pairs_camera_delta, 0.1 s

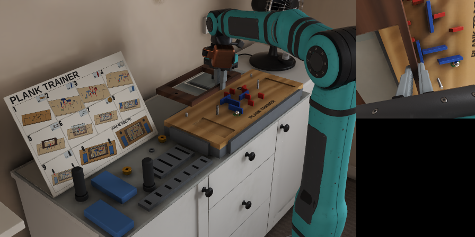R 146 -117 1505, 2 87 50, 76 31 -57, 12. Camera 792, -3 -86 -50

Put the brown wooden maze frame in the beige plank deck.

position x=+66 y=-1 z=-16 rotation rx=+0.2 ry=+0.2 rz=-0.1 grip=-11
